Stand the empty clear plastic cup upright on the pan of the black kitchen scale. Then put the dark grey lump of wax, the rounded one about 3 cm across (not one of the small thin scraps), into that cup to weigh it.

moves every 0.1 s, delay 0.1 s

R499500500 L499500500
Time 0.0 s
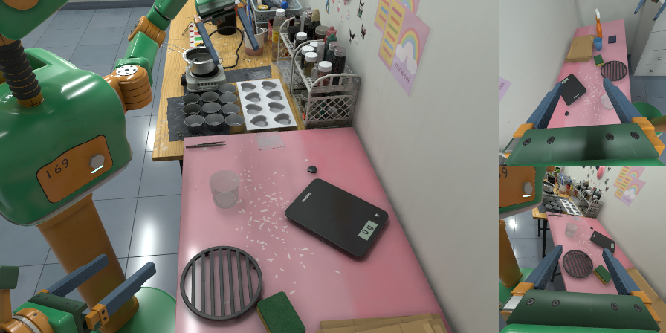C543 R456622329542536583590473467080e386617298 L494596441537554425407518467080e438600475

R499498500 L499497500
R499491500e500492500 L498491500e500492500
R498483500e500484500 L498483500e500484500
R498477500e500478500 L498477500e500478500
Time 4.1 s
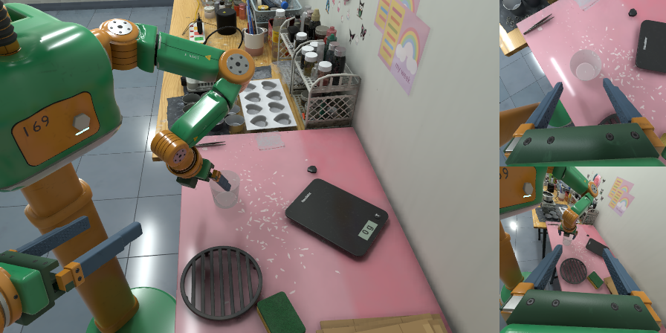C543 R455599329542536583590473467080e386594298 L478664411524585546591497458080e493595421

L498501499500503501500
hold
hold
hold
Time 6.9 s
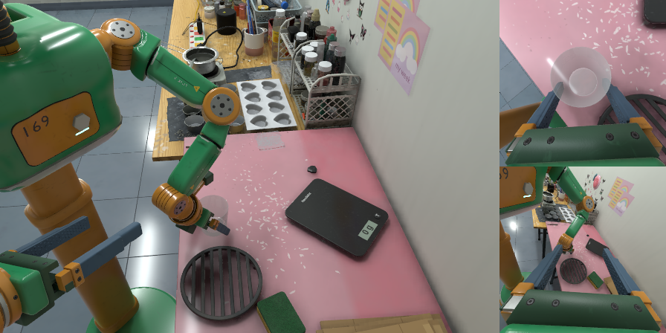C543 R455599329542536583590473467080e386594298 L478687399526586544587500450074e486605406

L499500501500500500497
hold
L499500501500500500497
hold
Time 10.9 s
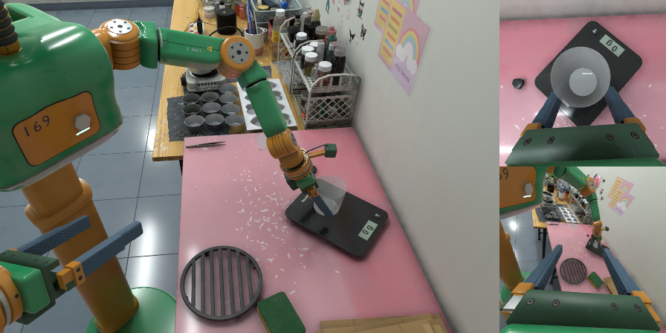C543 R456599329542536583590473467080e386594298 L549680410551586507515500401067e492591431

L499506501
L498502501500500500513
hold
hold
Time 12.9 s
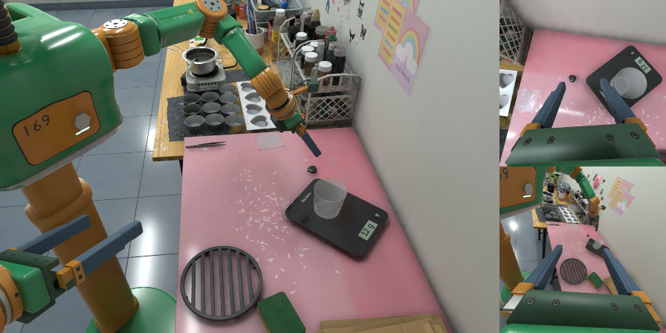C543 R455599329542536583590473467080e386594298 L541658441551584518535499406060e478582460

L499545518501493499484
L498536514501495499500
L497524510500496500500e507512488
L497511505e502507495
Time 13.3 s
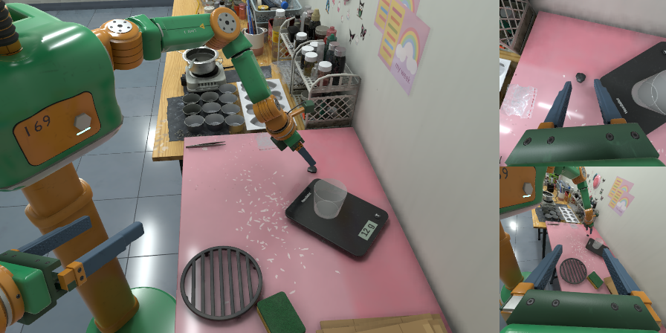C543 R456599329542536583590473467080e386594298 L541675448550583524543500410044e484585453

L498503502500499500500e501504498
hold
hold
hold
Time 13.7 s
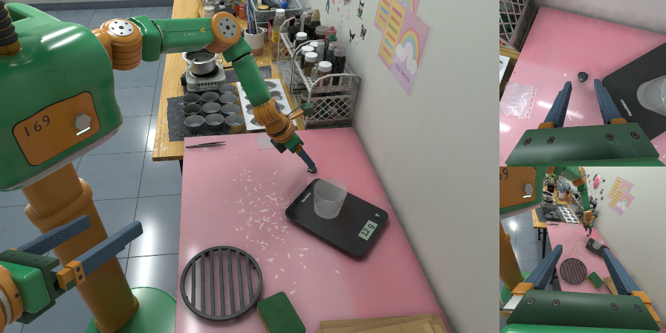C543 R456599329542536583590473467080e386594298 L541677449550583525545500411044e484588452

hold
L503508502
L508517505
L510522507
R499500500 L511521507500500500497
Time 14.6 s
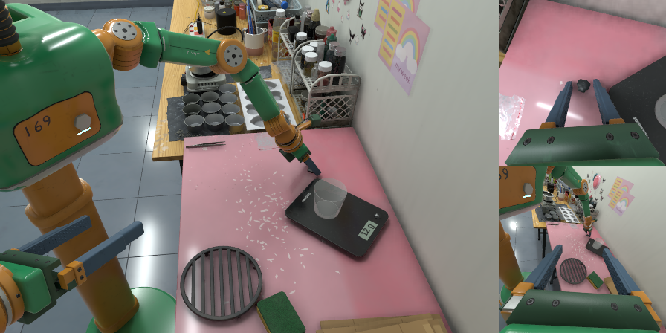C543 R456599329542536583590473467080e386594298 L548688452549583524545500411041e488597441

L499500500
L499500500500500500497
hold
hold
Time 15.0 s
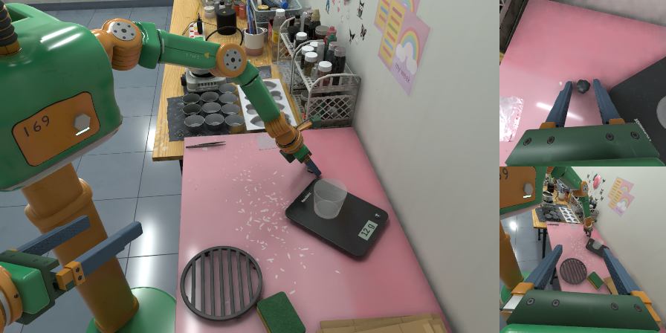C543 R455599329542536583590473467080e386594298 L548689452549583525545500411041e488598441

hold
hold
L499500500500500500497
hold
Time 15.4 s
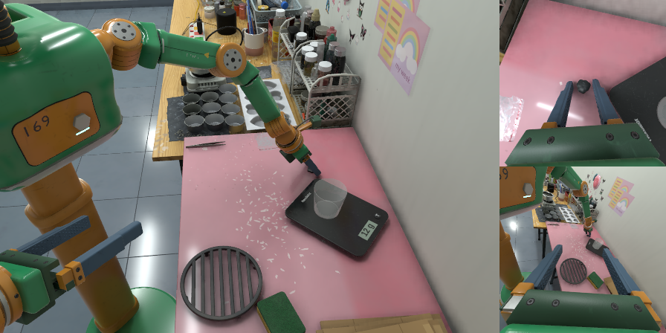C543 R455599329542536583590473467080e386594298 L548689452549583525545500411038e488598441

L499500500500500499497
hold
L499500500500500500497
hold
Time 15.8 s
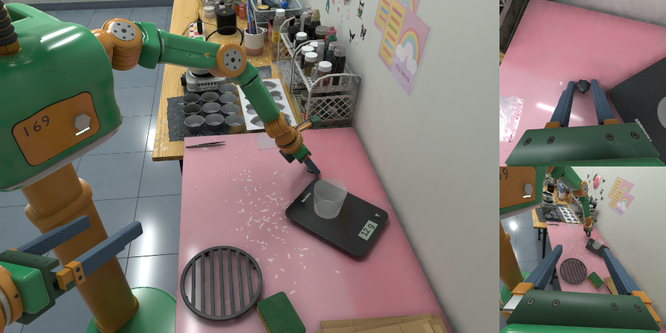C543 R455599329542536583590473467080e386594298 L548689452550583525545500411032e487598441

L500500499499500500497
hold
L499500500500500500497
hold
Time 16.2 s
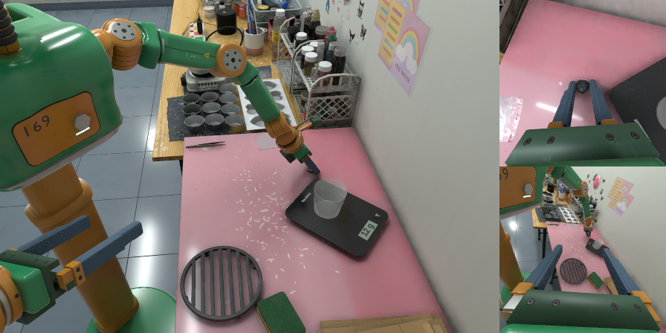C543 R455599329542536583590473467080e386594298 L548689452550583525545500411027e488598441

hold
hold
hold
L499488498499502501500
L499476494499504503500
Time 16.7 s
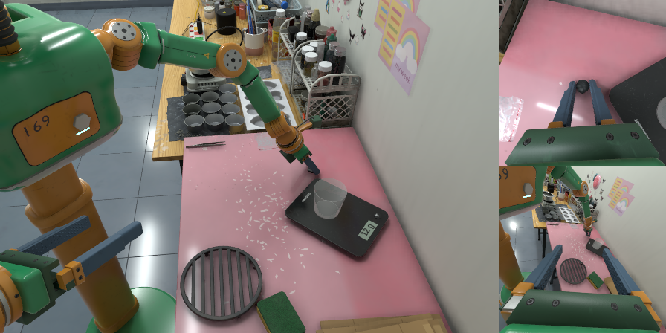C543 R456599329542536583590473467080e386594298 L548688452549583525545500410026e488598440

L499464486498505505500
L498457477497507507500
L497458466497509508500
L498464457497509508500
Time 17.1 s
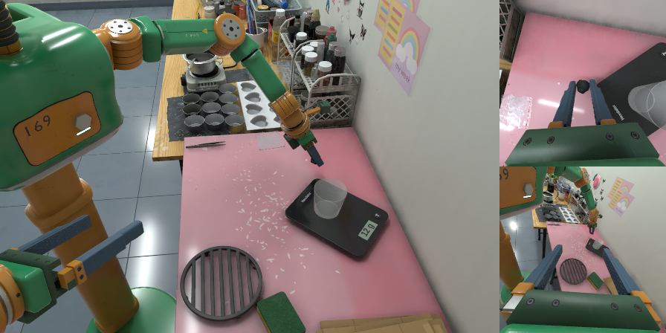C543 R456599329541536583590473467080e386594298 L548673444543588518537501407026e487587448

L499472453497508508500
L499477450497508508500
L498485449497508507500
L498492451498507507500
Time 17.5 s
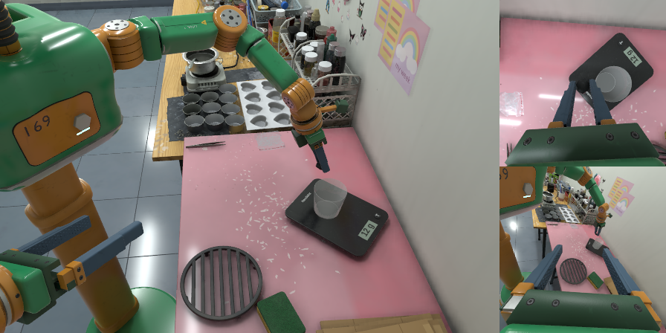C543 R456599329542536583590473467080e386594298 L548662424534593510526501403026e489583446

L498498461498505506500
L498501474498504503500
L498501488
L498500497499501500500
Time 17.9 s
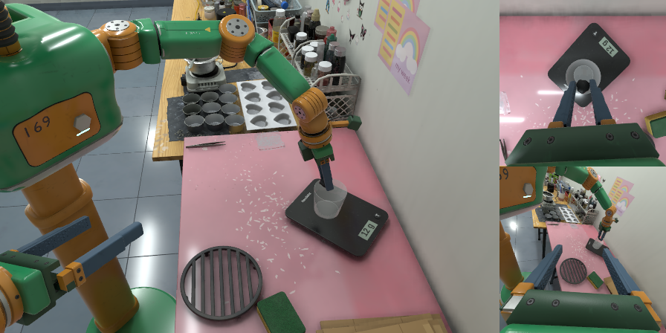C543 R456599329542536583590473467080e386594298 L547662409528596506519500402026e493583435

hold
hold
L501507502
L503516503
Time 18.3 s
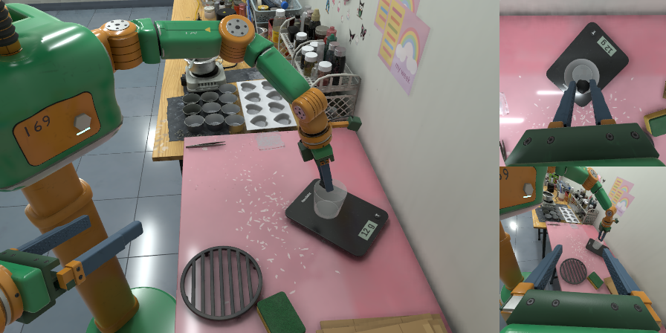C543 R456599329542536583590473467080e386594298 L547662409528596505518500402026e493583435

L505522503
L506523502
L506523502
L506522502
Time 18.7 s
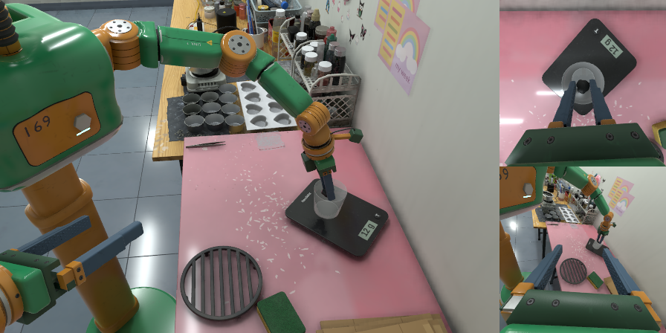C543 R456599329542536583590473467080e386594298 L550672410527596505518500402026e493589430

L504517501
L502512501
L500506501
hold
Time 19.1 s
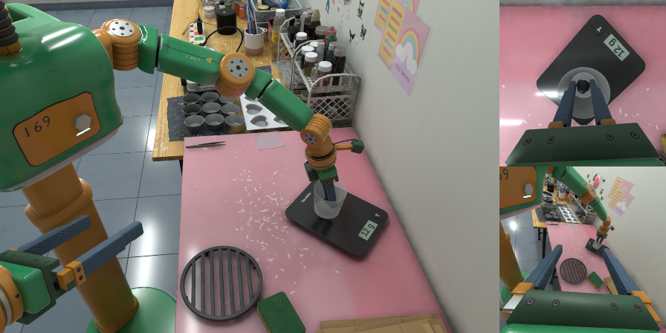C543 R456599329542536583590473467080e386594298 L552679411527596505518500402026e492597422

L498499500
L498499500
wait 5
L497498500
hold
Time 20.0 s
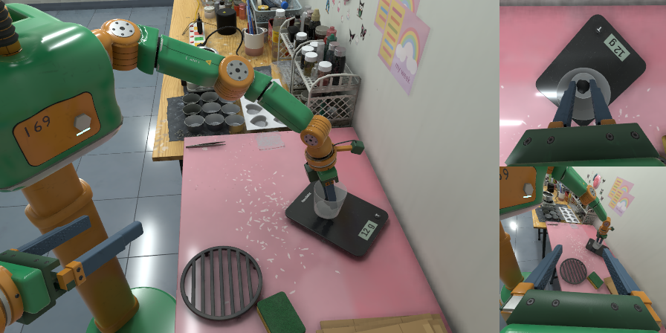C543 R456599329542536583590473467080e386594298 L552679411528596505518500402026e492597421

hold
L498499501500499500500
hold
L497499500500500500503
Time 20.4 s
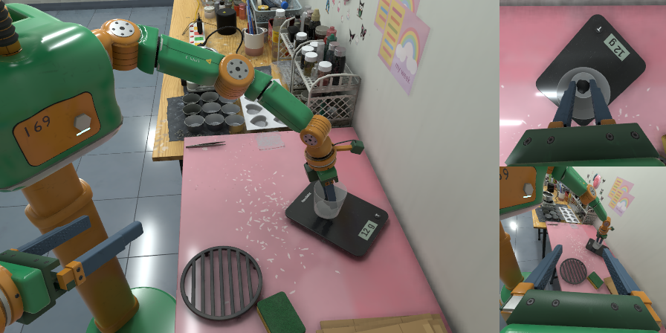C543 R456599329542536583590473467080e386594298 L552679411528596505519500402026e492597421

L497499500
L497493500
L494483499
L490473499
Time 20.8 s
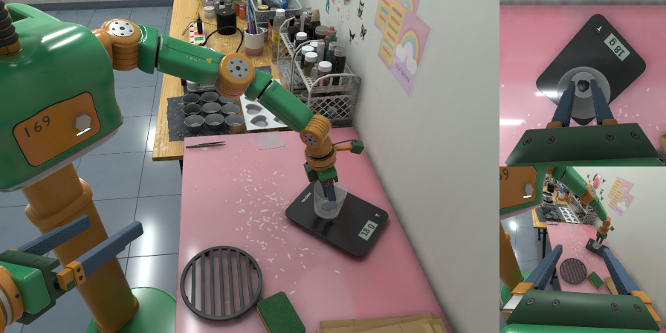C543 R456599329542536583590473467080e386594298 L552678411528596505519500402029e492596423

L487466499e502471524
L485461498e500473522
L485458498e497475521
L487462498
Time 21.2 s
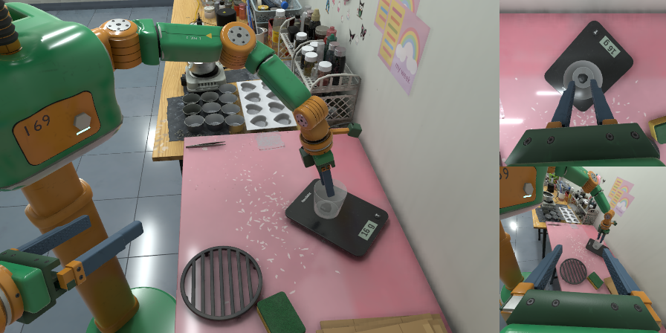C543 R456599329542536583590473467080e386594298 L548664410528596505519500402029e493584434

L490472499
L494484500500500501540
L497493500500500501540
L498498500500500500540
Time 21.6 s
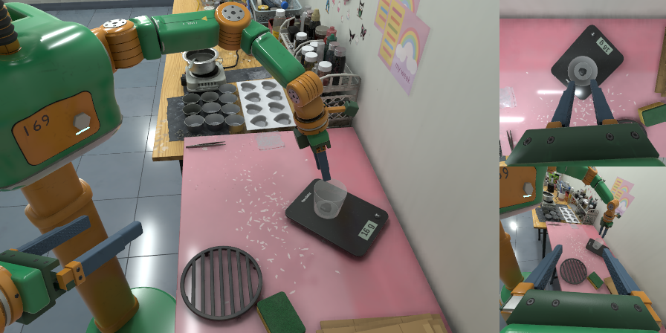C543 R455599329542536583590473467080e386594298 L544652410528596505519499402029e491579440

L498499499500500500530
L498500500
hold
hold
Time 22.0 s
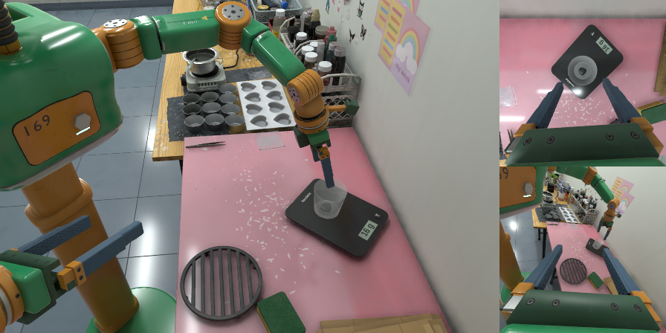C543 R456599329542536583590473467080e386594298 L544652409528596505519500402080e491578440

L499499500
hold
hold
hold
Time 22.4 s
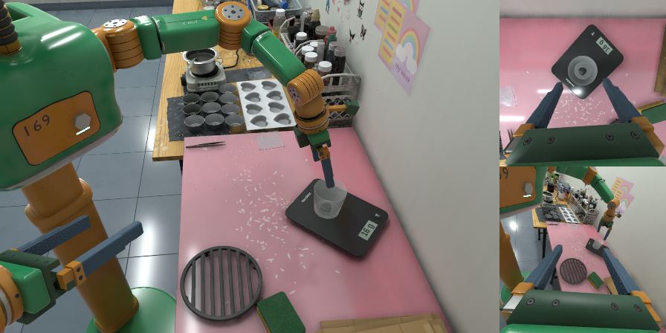C543 R456599329542536583590473467080e386594298 L544652409528596505519500402080e491578440

hold
hold
L499500500
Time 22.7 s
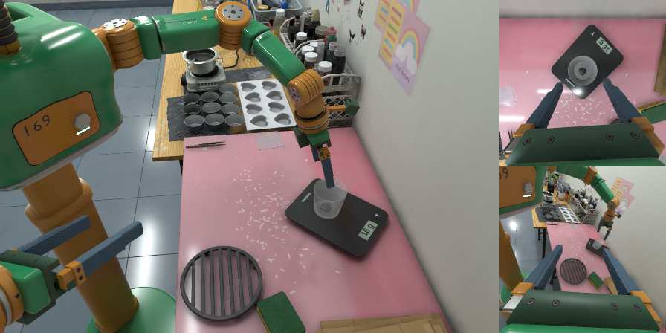C543 R456599329542536583590473467080e386594298 L544652409528596505519500402080e491578440

hold
hold
hold
hold
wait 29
done
